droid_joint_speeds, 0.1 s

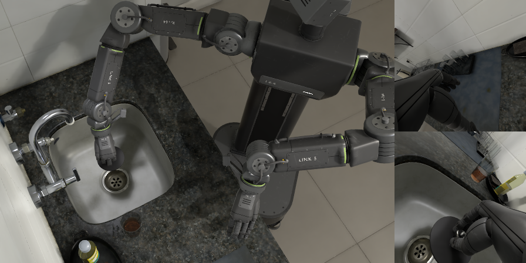R joints 15 90 -53 89 -52 28 120, 392 -499 882, -6 -2 -100, 87 49 -7, 7, tips 12 26 104, 17 47 106, 3 46 105, -10 40 103, -23 41 92. L joints 116 6 -109 85 81 -69 83, 565 -67 1166, 0 0 -100, -100 0 0, 81, tips 13 10 103, 18 -89 104, 3 -90 105, -11 -90 102, -24 -88 86. Torso joints 805. Camera 981 -134 2400, -45 -7 -89, -27 96 6

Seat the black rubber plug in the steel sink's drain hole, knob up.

[-0.04, -0.53, -0.15, -0.50, -0.19, -0.33, 0.18, 1.00, 0.000, 0.000, 0.000, 0.000, 0.000, 0.000, 0.000, 0.000, 0.000, 0.000, 0.000, 0.000, 0.000, 0.000, 0.000, 0.00, 0.00, 0.00, 0.01, 0.00, 0.00, 0.00, 0.00, 0.000, 0.000, 0.000, 0.000, 0.000, 0.000, 0.000, 0.000, 0.000, 0.000, 0.000, 0.000, 0.000, 0.000, 0.000, 0.000]
